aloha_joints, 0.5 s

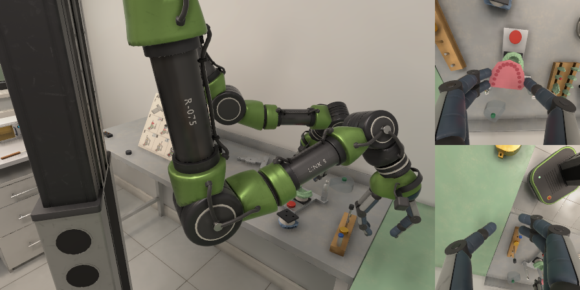R joints -6 1 111 -23 -79 -147, 519 -220 217, 0 0 -100, -86 50 0, 37, tips 0 -27 145, 12 26 147, -12 26 147. L joints -12 27 62 -32 -111 -59, 587 170 130, 1 -2 -100, -43 90 -3, 53, tips 0 36 145, 12 -34 146, -12 -36 147. Torso joints 826. Base. Camera 47 -609 639, 23 88 -41, 97 -25 0
[-0.203, 0.463, 1.091, -0.563, -1.936, -1.029, 0.42, 0.000, 0.036, 0.145, 0.012, -0.034, 0.146, -0.012, -0.036, 0.147, -0.099, 0.024, 1.942, -0.398, -1.386, -2.560, 0.29, 0.000, -0.027, 0.145, 0.012, 0.026, 0.147, -0.012, 0.026, 0.147, 0.826, 0.000, 0.000, 0.000]

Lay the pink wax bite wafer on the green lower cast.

[-0.184, 0.453, 1.050, -0.557, -1.887, -1.010, 0.31, 0.000, 0.030, 0.145, 0.012, -0.029, 0.146, -0.012, -0.032, 0.146, -0.099, 0.025, 1.941, -0.398, -1.385, -2.560, 0.29, 0.000, -0.028, 0.145, 0.012, 0.026, 0.147, -0.012, 0.026, 0.147, 0.826, 0.000, 0.000, 0.000]
